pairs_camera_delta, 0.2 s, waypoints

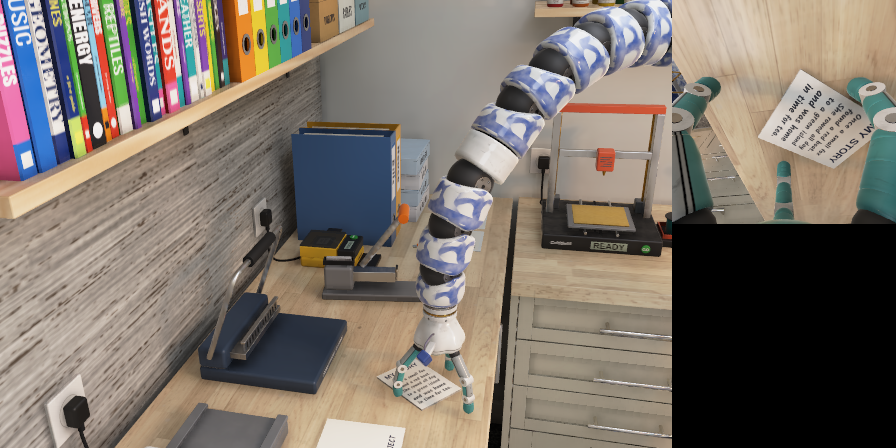R 189 299 1258, 4 93 38, -58 -28 76, 133, tips 0 -75 147, 64 37 146, -65 37 147. Camera 786, -4 -92 -38

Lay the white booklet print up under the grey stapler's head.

position x=+1 y=+9 z=+4 rotation rx=+0.0 ry=-0.1 rz=+0.3 grip=-1 thumb thumb_x=+0 thumb_y=+1 thumb_z=+0 index index_x=+0 index_y=+0 index_z=+0 middle middle_x=+1 middle_y=+0 middle_z=+0
